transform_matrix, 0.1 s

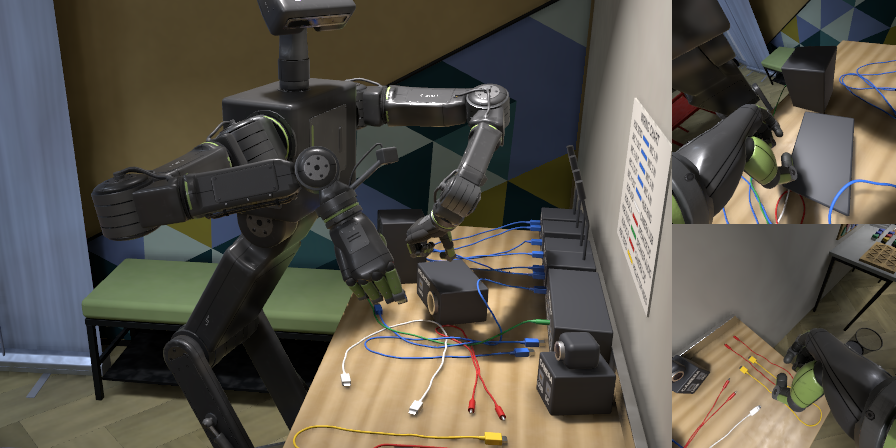R 424 -393 288, 28 46 -84, 60 -77 -22, 8, tips 18 31 106, 18 64 108, 6 44 74, -10 40 66, -21 39 60. L 308 97 137, 10 31 -94, 98 -22 3, 15, tips 17 -25 106, 17 -68 108, 6 -43 74, -10 -40 66, -21 -39 60. Base. Camera 823 -1386 794, -43 84 -35, 89 45 0
right matrix: 0.749 0.599 0.284 0.424 0.439 -0.769 0.465 -0.393 0.497 -0.224 -0.839 0.288; gripper: 0.008; thumb: 0.018 0.031 0.106; index: 0.018 0.064 0.108; middle: 0.006 0.044 0.074; ring: -0.010 0.040 0.066; little: -0.021 0.039 0.060
left matrix: 0.200 0.975 0.098 0.308 0.924 -0.220 0.312 0.097 0.326 0.028 -0.945 0.137; gripper: 0.015; thumb: 0.017 -0.025 0.106; index: 0.017 -0.068 0.108; middle: 0.006 -0.043 0.074; ring: -0.010 -0.040 0.066; little: -0.021 -0.039 0.060
base: 0.000 0.000 0.000

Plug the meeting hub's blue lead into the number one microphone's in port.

right matrix: 0.749 0.599 0.284 0.424 0.439 -0.769 0.464 -0.393 0.497 -0.223 -0.839 0.289; index: 0.018 0.063 0.108; little: -0.021 0.039 0.059
left matrix: -0.044 0.999 0.000 0.280 0.959 0.042 0.279 0.063 0.279 0.012 -0.960 0.113; gripper: 0.016; index: 0.017 -0.069 0.108; middle: 0.006 -0.044 0.075; ring: -0.010 -0.040 0.067
